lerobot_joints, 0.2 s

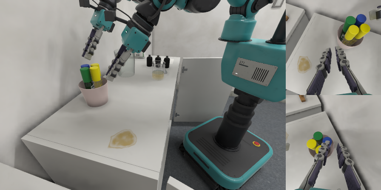R joints 10 55 117 16 56 -23, 852 -262 993, 59 13 -80, 17 -99 -3, 22. L joints -18 58 122 8 54 4, 810 -108 956, 52 -29 -81, -26 -95 17, 13. Torso joints 200. Camera 908 294 1123, -40 -75 -53, -88 48 -2
{"right_j1.pos": 9.7, "right_j2.pos": 54.5, "right_j3.pos": 117.5, "right_j4.pos": 15.5, "right_j5.pos": 56.0, "right_j6.pos": -23.4, "right_grip.pos": 19, "left_j1.pos": -18.2, "left_j2.pos": 57.6, "left_j3.pos": 121.6, "left_j4.pos": 7.8, "left_j5.pos": 54.1, "left_j6.pos": 3.7, "left_grip.pos": 11, "t1.pos": 200.0}

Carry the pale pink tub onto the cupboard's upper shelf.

{"right_j1.pos": 10.4, "right_j2.pos": 52.9, "right_j3.pos": 126.6, "right_j4.pos": 11.8, "right_j5.pos": 52.2, "right_j6.pos": -11.5, "right_grip.pos": 12, "left_j1.pos": -18.5, "left_j2.pos": 62.9, "left_j3.pos": 118.9, "left_j4.pos": 8.4, "left_j5.pos": 51.8, "left_j6.pos": 3.1, "left_grip.pos": 11, "t1.pos": 200.0}
